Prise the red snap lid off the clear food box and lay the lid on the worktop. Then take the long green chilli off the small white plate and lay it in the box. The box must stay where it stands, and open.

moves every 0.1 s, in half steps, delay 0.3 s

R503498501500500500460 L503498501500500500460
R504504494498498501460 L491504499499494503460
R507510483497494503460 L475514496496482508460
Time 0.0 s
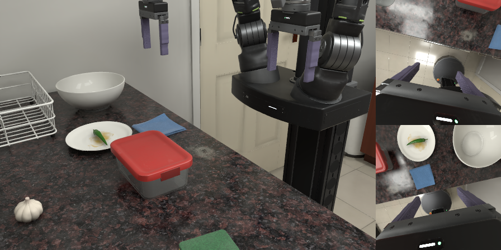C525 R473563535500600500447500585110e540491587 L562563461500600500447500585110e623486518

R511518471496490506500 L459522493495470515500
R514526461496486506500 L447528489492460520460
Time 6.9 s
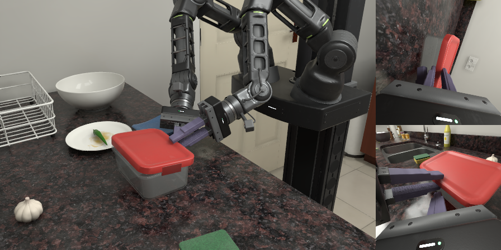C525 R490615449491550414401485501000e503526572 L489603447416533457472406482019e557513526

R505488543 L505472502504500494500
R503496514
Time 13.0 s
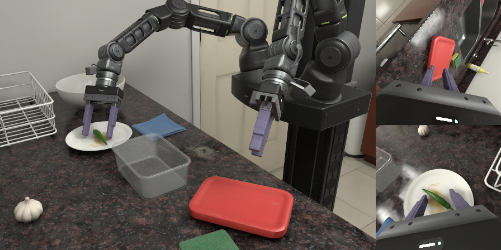C525 R429617489486579440403500522067e489541594 L537598424466570437471428437027e587491522

hold
R503498501500500500497
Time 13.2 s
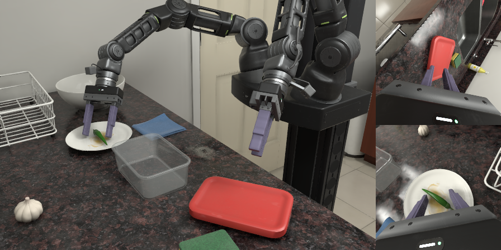C525 R429617489486579440402500522064e489541594 L537598424466570437471428437027e587491522

hold
R502498499500500500497
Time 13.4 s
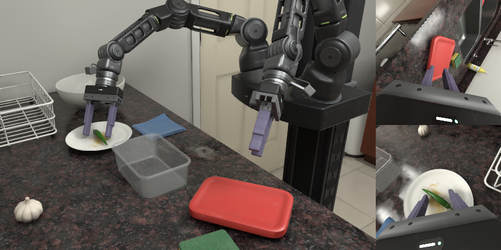C525 R429617489486579440402500522061e489541594 L537598424465570437471428437027e587491522

hold
R503498501500500500497
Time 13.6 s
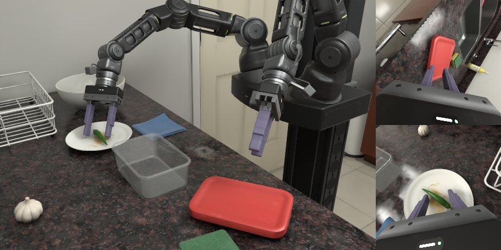C525 R429617489486579440402500522058e489541594 L537598424465570437471428437027e587491522

hold
R501498502500500500497
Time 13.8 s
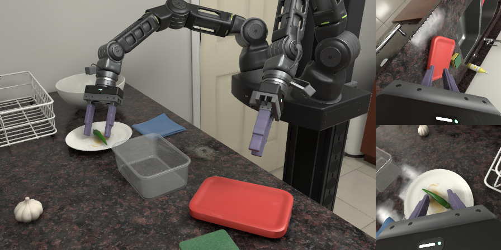C525 R429617489486579440402500522055e489541594 L537598424465570437471428437027e587491522

hold
R502498499501500502497
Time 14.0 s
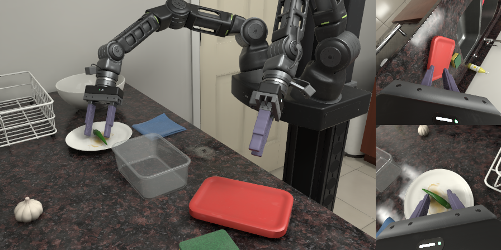C525 R429617489486579440403500522052e489541594 L537598424465570437471428437027e587491522

hold
R503498501498500501497
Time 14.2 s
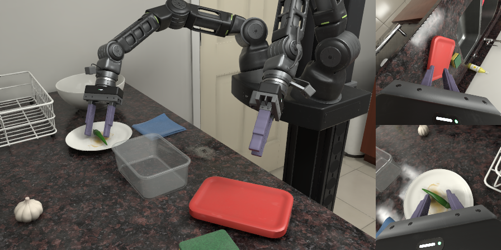C525 R429617489487579440402500522049e489541594 L537598424465570437471428437027e587491522

hold
R503498501500500500497
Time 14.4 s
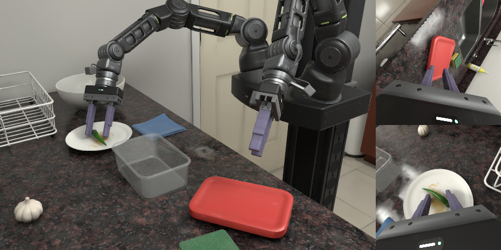C525 R429617489486579440402499522046e489541593 L537598424465570437471428437027e587491522

hold
R502498499500500500497
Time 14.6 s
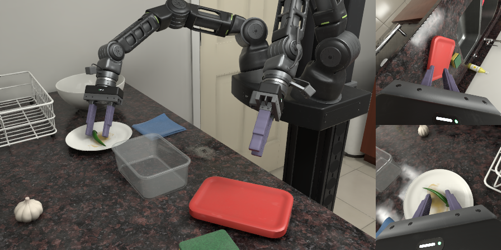C525 R429617489486579440403500522043e489541594 L537598424465570437471428437027e587491522

hold
R503498501500500500497
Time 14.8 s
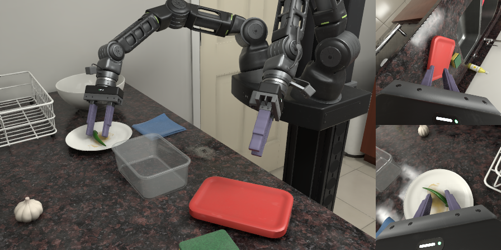C525 R429617489486579440402500522040e489541594 L537598424465570437471428437027e587491522

hold
R503498501500500500497
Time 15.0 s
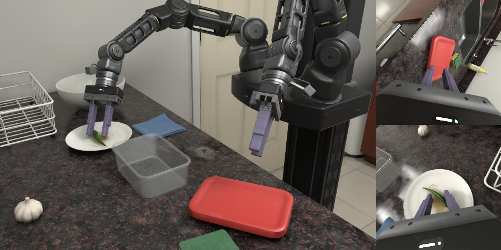C525 R429617489486579440402500522037e489541594 L537598424465570437471428437027e587491522

hold
R502498499500500500497
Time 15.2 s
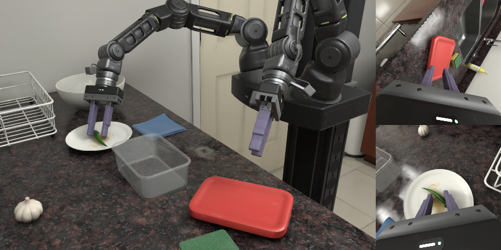C525 R429617489486579440402500522034e489541594 L537598424465570437471428437027e587491522

hold
R503498501500500500497
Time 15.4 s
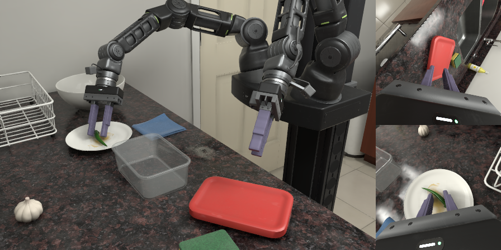C525 R429617489486579440402500522031e489541594 L537598424465570437471428437027e587491522

hold
R501498502500500500497
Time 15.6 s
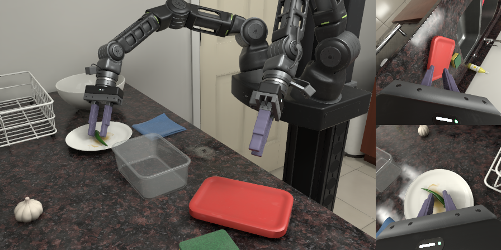C525 R429617489486579440402500522028e489541594 L537598424465570437471428437027e587491522

hold
R503498501500500500497
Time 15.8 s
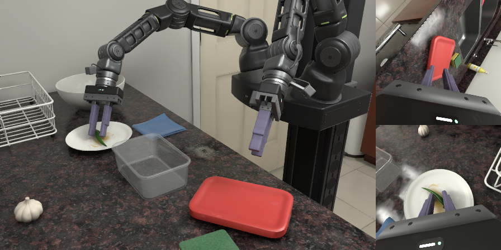C525 R429617489486579440402500522025e489541594 L537598424465570437471428437027e587491522

R503498501
R502498499501500502497
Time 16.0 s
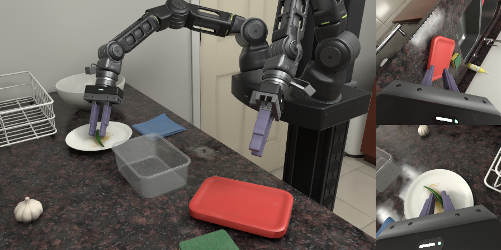C525 R429617489486579440402500522022e489541594 L537598424465570437471428437027e587491522

hold
R503498501500500500497
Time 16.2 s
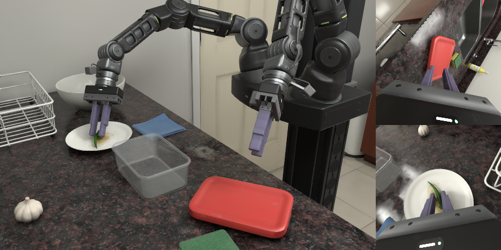C525 R429617489487579440402500522019e489541594 L537598424465570437471428437027e587491522

hold
R503498501500500500497
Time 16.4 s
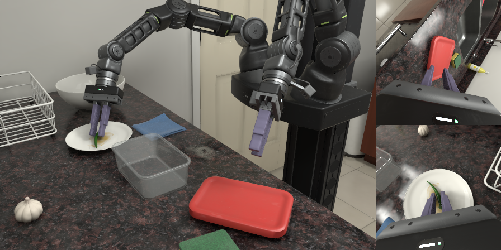C525 R429617489486579440402499522016e489541594 L537598424465570437471428437027e587491522

R502498499
R502498499500500500497
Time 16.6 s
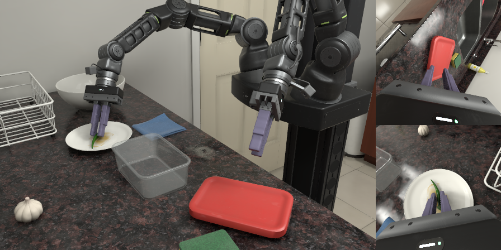C525 R429617489486579440402500522013e489541593 L537598424465570437471428437027e587491522

hold
hold
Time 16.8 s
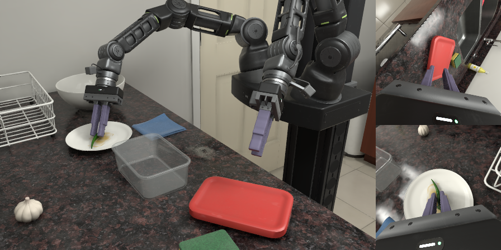C525 R429617489486579440402500522012e489541594 L537598424465570437471428437027e587491522

R504478499
R507456495
R511436490
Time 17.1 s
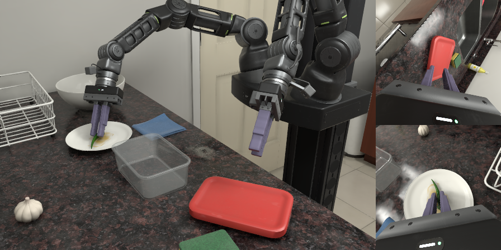C525 R429617489486579440402500522012e489541593 L537598424465570437471428437027e587491522

R514426486
R526422472500498500500
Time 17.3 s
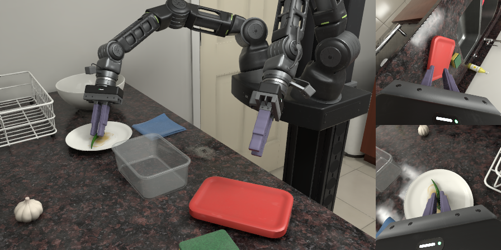C525 R429615489486579440402500522012e490540593 L537598424466570437471428437027e587491522

R541428453500494500500
R554450438500490500500
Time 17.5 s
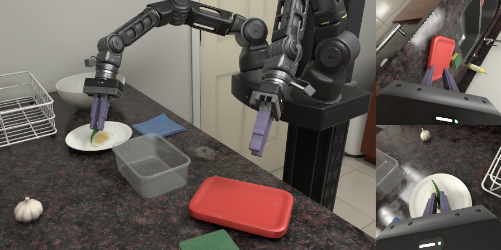C525 R430609488486579440402500522011e491537593 L537598424465570437471428437027e587491522

R562474429500488500500
R564490424500488500500
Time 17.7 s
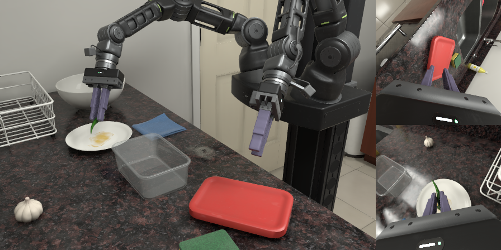C525 R432600485487579440402500522011e493533592 L537598424466570437471428437027e587491522

R566496423500488500500
R568498422498488501500e510520445
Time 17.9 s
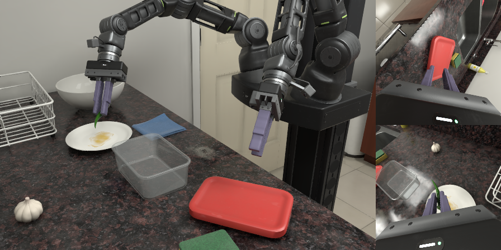C525 R438594478489579440402500518011e494531588 L537598424466570437471428437027e587491522

R568496422498488501500
R564498424498488501500
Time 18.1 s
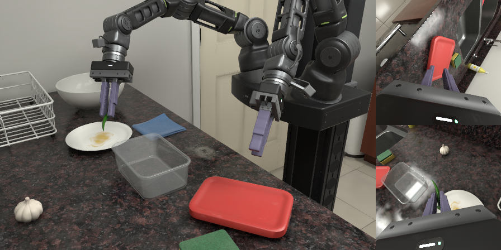C525 R444593469492579439401500513011e496531582 L537598424466570437471428437027e587491522

R566498423498488501500
R565506426498490501500
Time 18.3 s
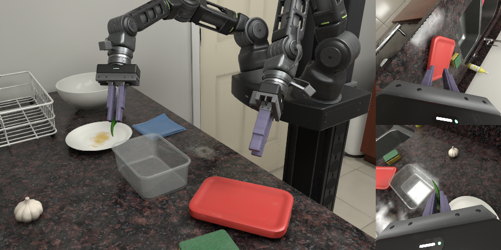C525 R452593461495579439400500509011e497533576 L537598424465570437471428437027e587491522

R560516430498492501500
R548536444500494500500
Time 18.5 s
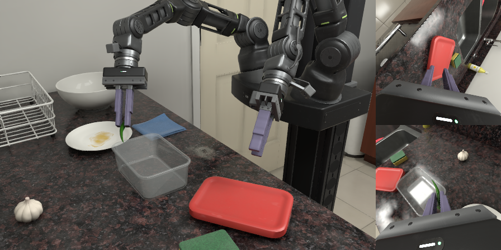C525 R458593452498579439400500504011e499535569 L537598424465570437471428437027e587491522

R533554463500496500500
R517562481
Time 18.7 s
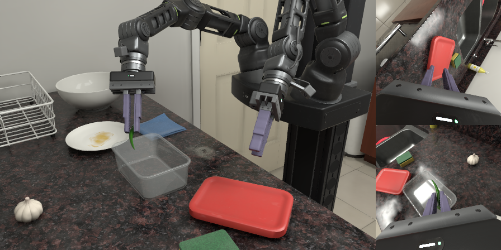C525 R465594443500579438400500500011e502538562 L537598424466570437471428437027e587491522

R508560493
R502552499
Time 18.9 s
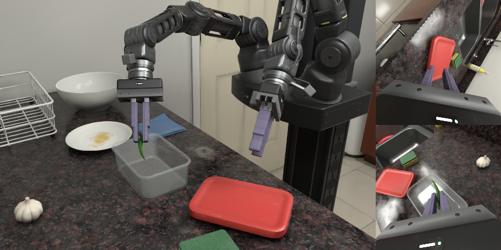C525 R471598437502579439400500497011e506542555 L537598424465570437471428437027e587491522

R503544501
R503534501
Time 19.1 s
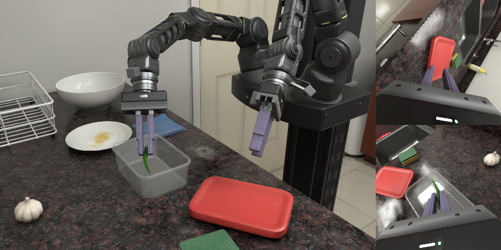C525 R473605434503579439400500496011e507546553 L537598424465570437471428437027e587491522

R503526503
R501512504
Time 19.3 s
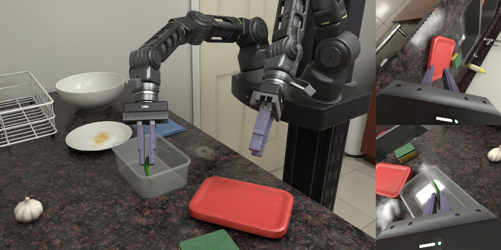C525 R473611434502579438400500496011e506548552 L537598424465570437471428437027e587491522

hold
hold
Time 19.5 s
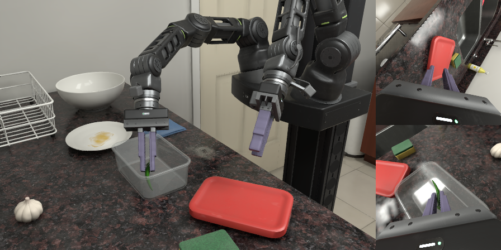C525 R473615433502579438400500496011e506550552 L537598424465570437471428437027e587491522

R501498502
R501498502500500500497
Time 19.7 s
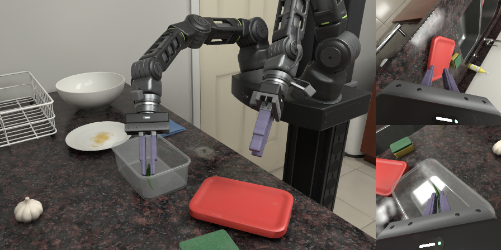C525 R474617433502579438400500496011e506551552 L537598424465570437471428437027e587491522

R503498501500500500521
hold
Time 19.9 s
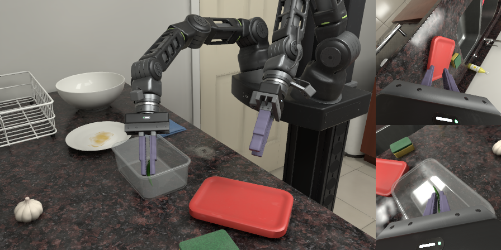C525 R473617434502579438400500497009e506551552 L537598424465570437471428437027e587491522

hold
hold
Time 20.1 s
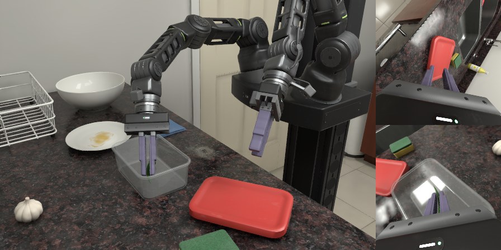C525 R473617433502579438400500497009e506551552 L537598424465570437471428437027e587491522

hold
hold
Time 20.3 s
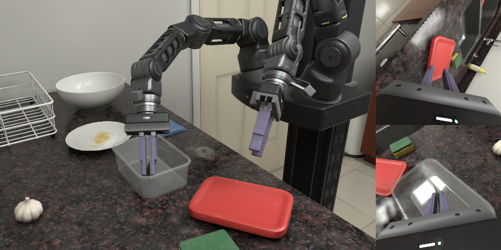C525 R474617433502579438400500497009e506551552 L537598424465570437471428437027e587491522

hold
hold
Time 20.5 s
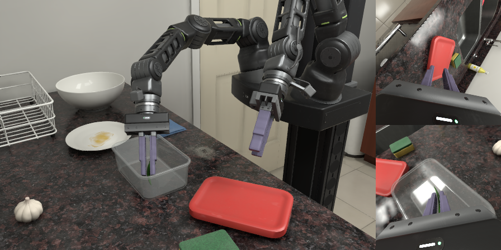C525 R473617433502579438400500497015e506551552 L537598424465570437471428437027e587491522

R500488506
R500472513
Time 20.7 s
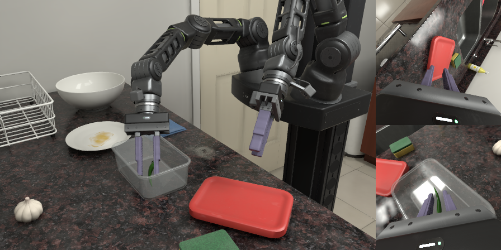C525 R473617433502579438400500497030e506551552 L537598424465570437471428437027e587491522

R500454519
R501440525
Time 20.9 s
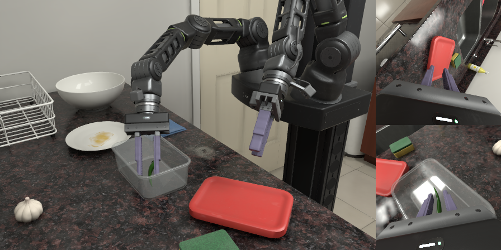C525 R473617433502579438400500497030e506551552 L537598424465570437471428437027e587491522

R500428536e483456542
R501422549e481448554
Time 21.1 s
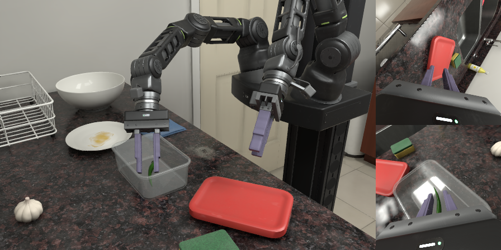C525 R473615434502579438400500497030e505549554 L537598424465570437471428437027e587491522

R498424560
R499432568
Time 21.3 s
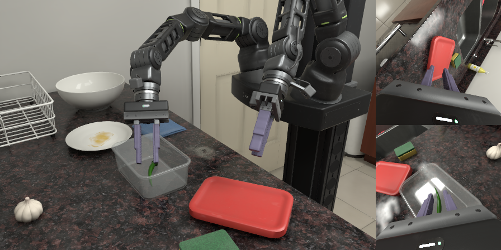C525 R473608437502579438400500497030e504544557 L537598424465570437471428437027e587491522

R501444568
R499454558
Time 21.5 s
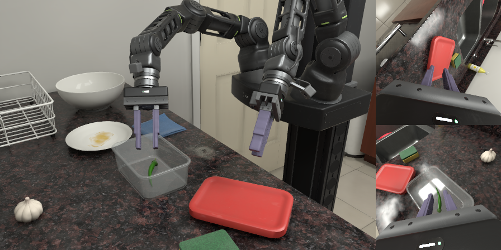C525 R473600442502579438400500497030e502538563 L537598424465570437471428437027e587491522

R500470540
R502488518
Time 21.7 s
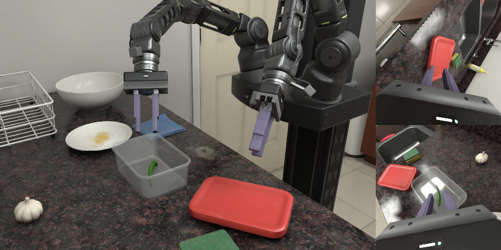C525 R473592449502579438400500497030e500531570 L537598424465570437471428437027e587491522

hold
R500500500500500500500
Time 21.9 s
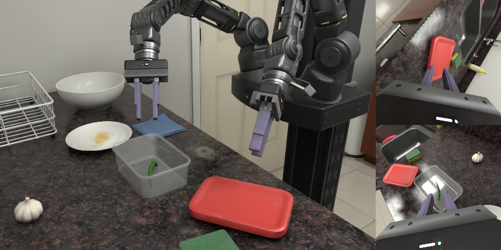C525 R473587455502578438400500497030e500526577 L537598424465570437471428437027e587491522

R501498502
hold
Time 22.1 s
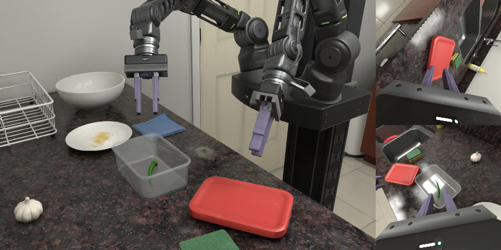C525 R473586457502579438400500497030e500525579 L537598424465570437471428437027e587491522

hold
hold
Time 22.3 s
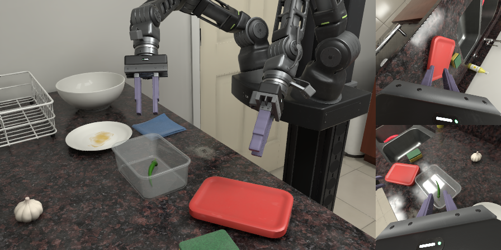C525 R473586457502579438400500497030e500525579 L537598424465570437471428437027e587491522

hold
hold
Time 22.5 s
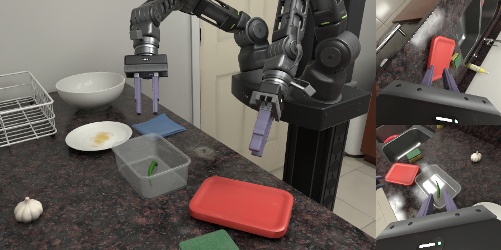C525 R473586457502579438400500497030e500525579 L537598424465570437471428437027e587491522

hold
hold
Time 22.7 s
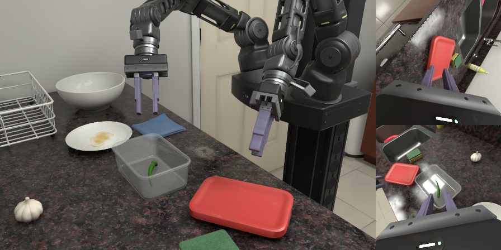C525 R473586457502579438400500497030e500525579 L537598424465570437471428437027e587491522

hold
hold
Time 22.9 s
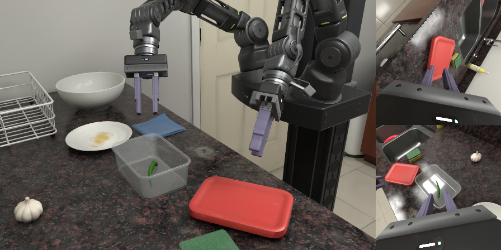C525 R473586457502579438400500497030e500525579 L537598424465570437471428437027e587491522

done
